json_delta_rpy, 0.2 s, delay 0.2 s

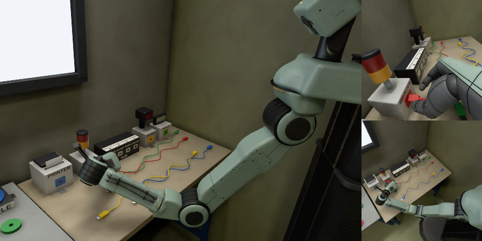R 716 -64 61, 64 -38 -67, -50 -87 2, 15, tips 20 32 149, 20 80 150, 8 52 87, -14 49 80. Base. Camera 283 722 666, 14 -91 -40, -98 -19 10

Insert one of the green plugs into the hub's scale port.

{"arm": {"position": {"x": -11.1, "y": 4.5, "z": 15.9}, "rotation": {"roll": 0.0, "pitch": 0.0, "yaw": 0.5}, "grip": 0.12}}
